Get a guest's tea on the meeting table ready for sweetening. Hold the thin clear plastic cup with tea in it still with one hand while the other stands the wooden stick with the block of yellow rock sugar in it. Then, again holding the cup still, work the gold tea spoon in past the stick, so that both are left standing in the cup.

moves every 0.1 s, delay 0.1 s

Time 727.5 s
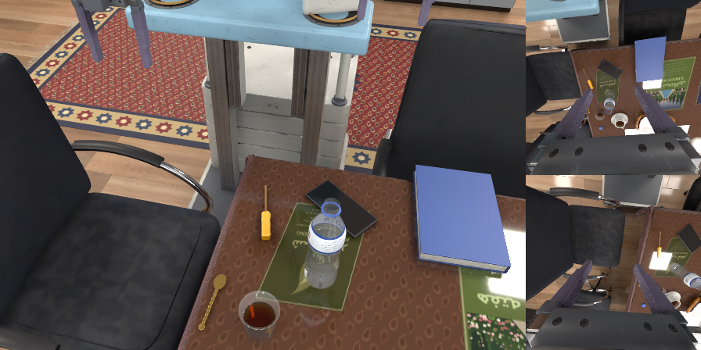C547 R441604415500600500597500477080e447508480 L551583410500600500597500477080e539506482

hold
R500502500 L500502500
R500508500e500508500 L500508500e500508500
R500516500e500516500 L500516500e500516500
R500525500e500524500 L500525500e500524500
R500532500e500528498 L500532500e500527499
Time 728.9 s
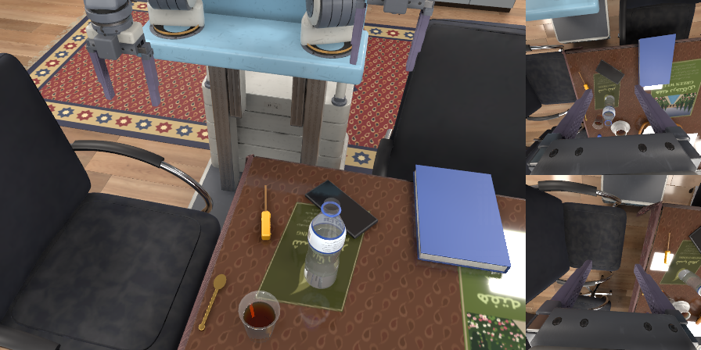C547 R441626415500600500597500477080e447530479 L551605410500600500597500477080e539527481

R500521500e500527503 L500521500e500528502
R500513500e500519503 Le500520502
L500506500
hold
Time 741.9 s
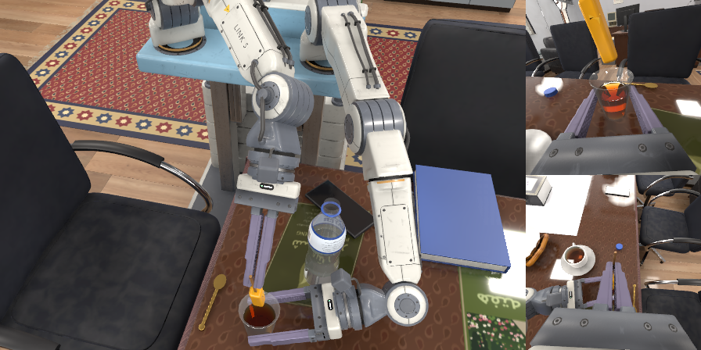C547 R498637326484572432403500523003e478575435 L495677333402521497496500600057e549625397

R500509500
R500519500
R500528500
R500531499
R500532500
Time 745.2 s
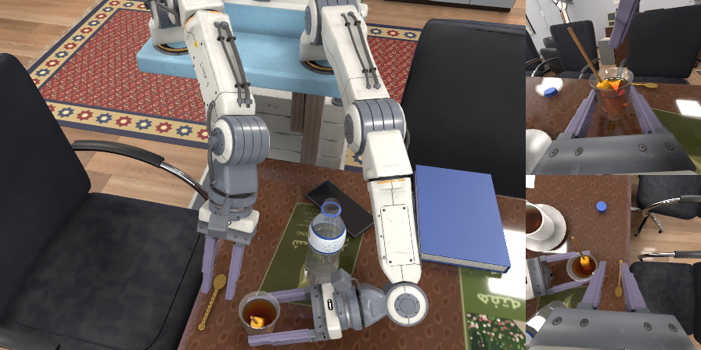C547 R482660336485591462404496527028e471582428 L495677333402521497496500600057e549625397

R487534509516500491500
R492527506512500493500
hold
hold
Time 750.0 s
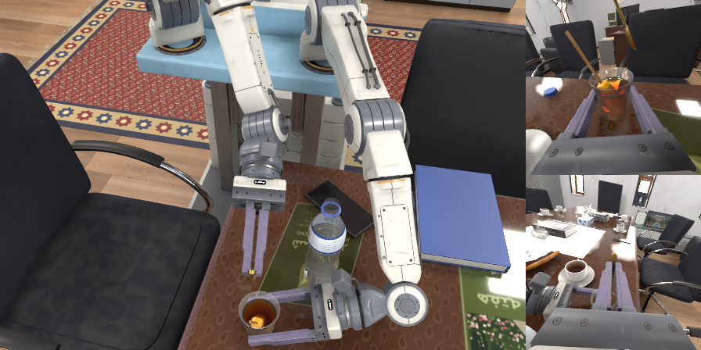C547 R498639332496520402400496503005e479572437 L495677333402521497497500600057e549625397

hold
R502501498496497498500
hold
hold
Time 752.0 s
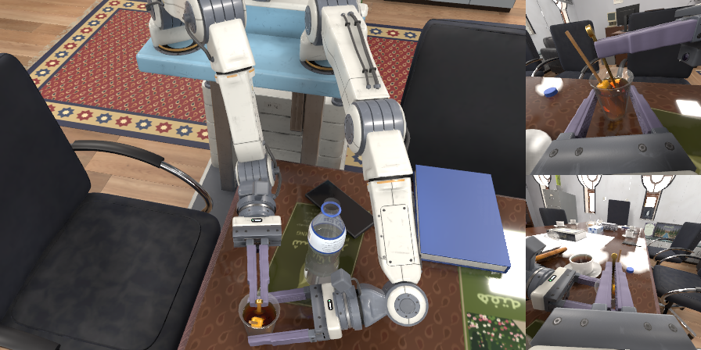C547 R500658330503511401400500497005e481590428 L495677333402521497496500600057e549625397

R500509496
R500509496
R500509498
R500507501
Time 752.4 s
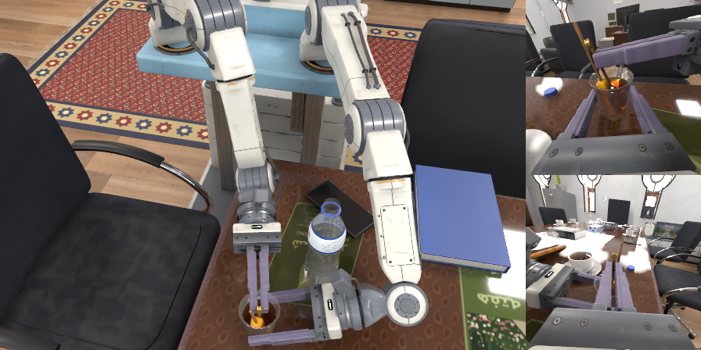C547 R500661328503511401400500497005e481593427 L495677333402521497496500600057e549625397

R500506503
R500505504
R500504504
R500503504
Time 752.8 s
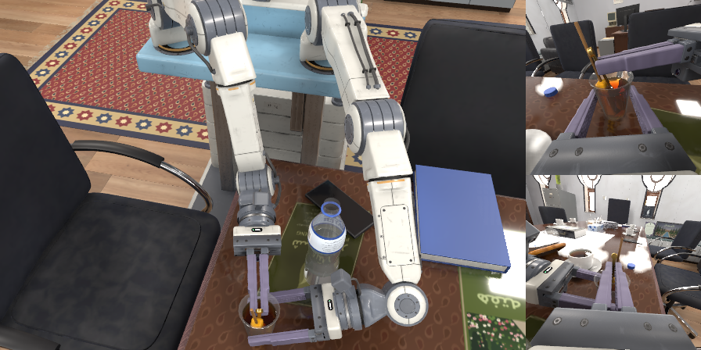C547 R500663329503511401400500497005e482594427 L495677333402521497496500600057e549626397

hold
hold
hold
hold
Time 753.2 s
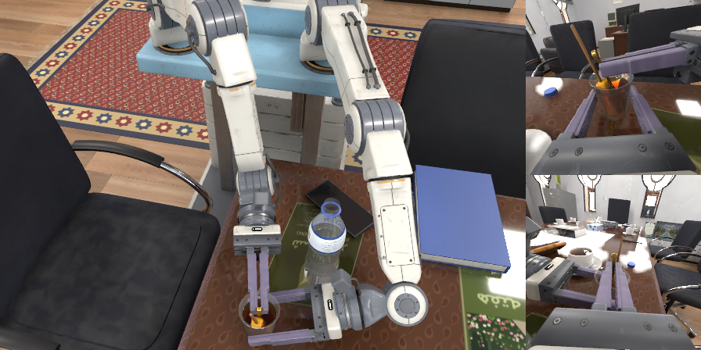C547 R500664330503511401400500496005e482594427 L495677333402521497496500600057e549626397

hold
hold
hold
R500500500500500500525
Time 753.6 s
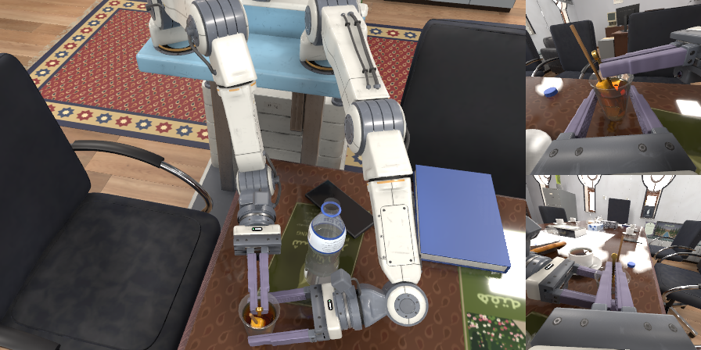C547 R500664330503511401400500497005e482594427 L495677333402521497496500600057e549626397

hold
hold
hold
hold
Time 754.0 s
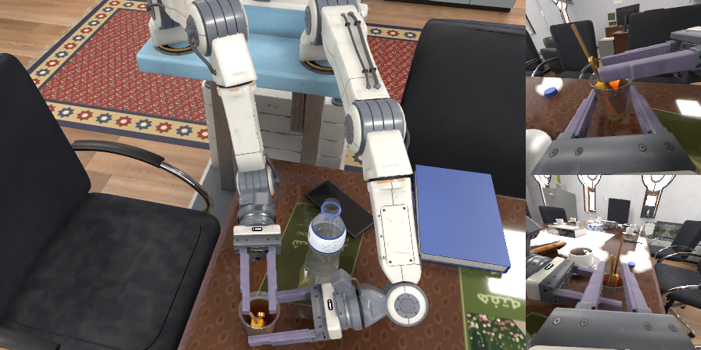C547 R500664330503511401400500497030e482594427 L495677333402521497496500600057e549626397

hold
hold
hold
hold
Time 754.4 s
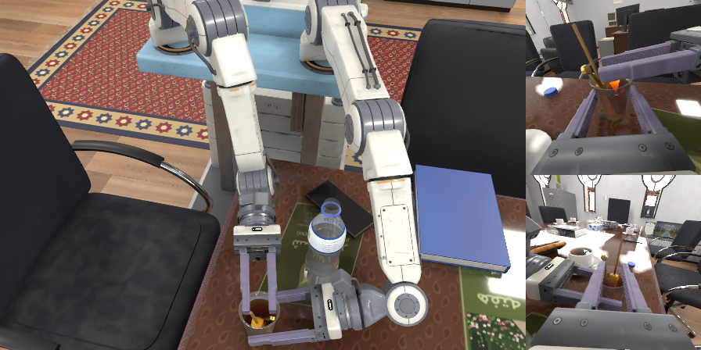C547 R500664330503511401400500497030e482594427 L495677333402521497496500600057e549626397

L500500500500500500523
hold
hold
hold
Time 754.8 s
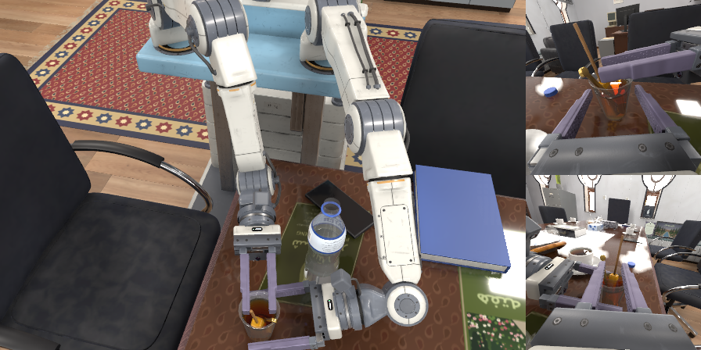C547 R500664330503511401400500497030e482594427 L495678333402521497497500600080e549626397

R500499504 L504499500
R499496514 L514495501
R499492526 L527491501
R499485538 L540484501
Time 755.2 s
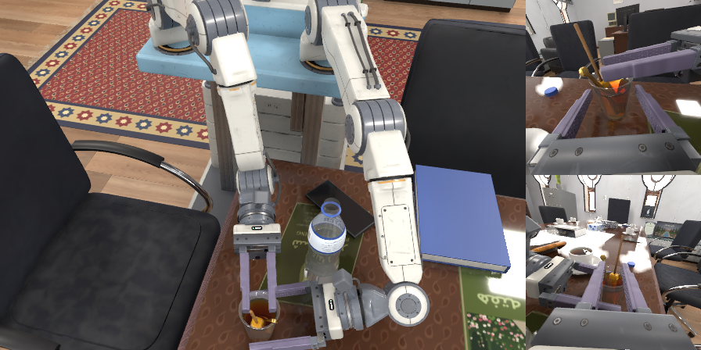C547 R500664331503511401400500496030e482593428 L496677333402521497497500600080e550625397

R499479545 L547480501
R499473544 L548475502
R499470539 L543473502
R498470530 L535473501
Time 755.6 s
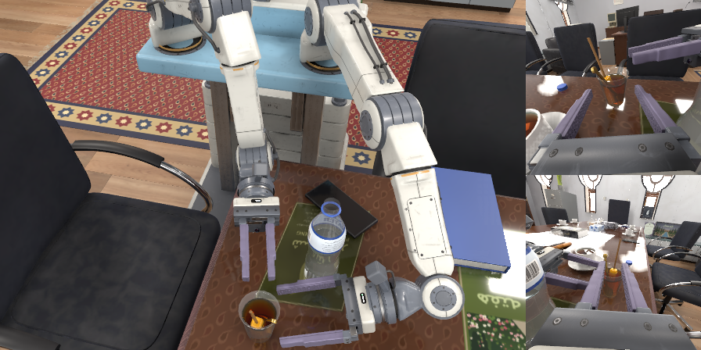C547 R499657346504511401400500496030e484581434 L511671333402521496496500600080e559622399

R499474521 L525478501
R499483512 L515485501
hold
hold
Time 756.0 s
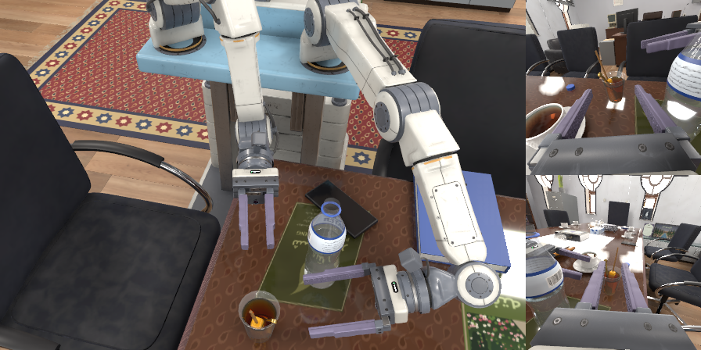C547 R499649352504511401400500496030e484574438 L519664334402521496496500600080e563619399

hold
L500499500
hold
hold
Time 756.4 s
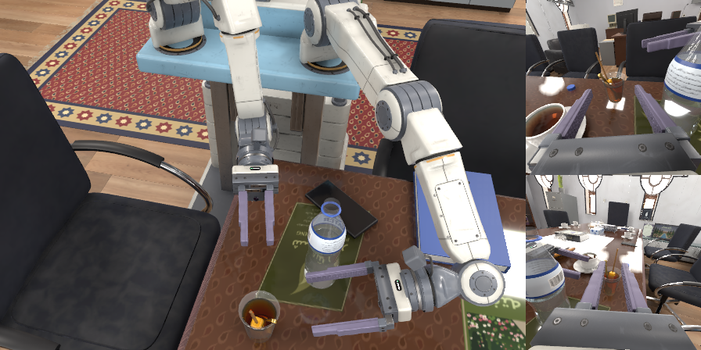C547 R499649352503511401400500496030e484574438 L519664334402521497496500600080e563619399

hold
hold
hold
hold
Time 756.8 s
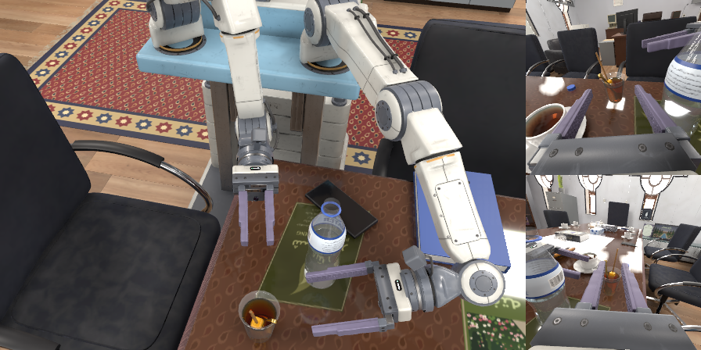C547 R499649352503511401400500496030e484574438 L519664334402521497496500600080e563619399

hold
hold
hold
hold
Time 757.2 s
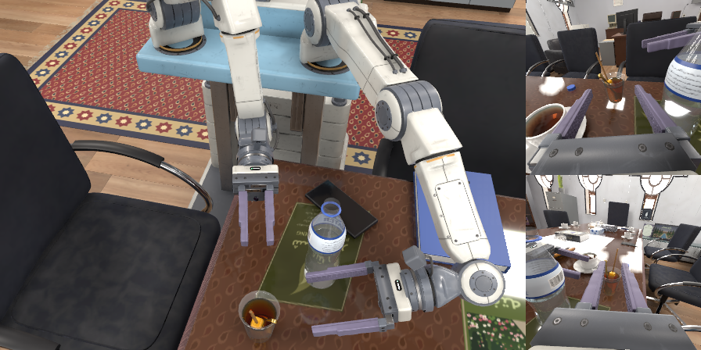C547 R499649352503511401400500496030e484574438 L519664334402521497496500600080e563619399

hold
hold
hold
hold
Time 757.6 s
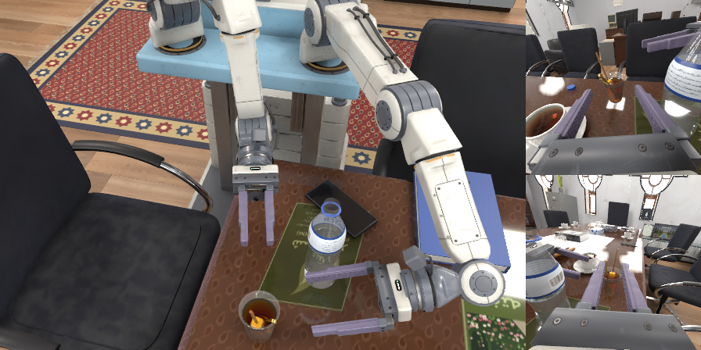C547 R499649352503511401400500496030e484574438 L519664334402521497496500600080e563619399

done
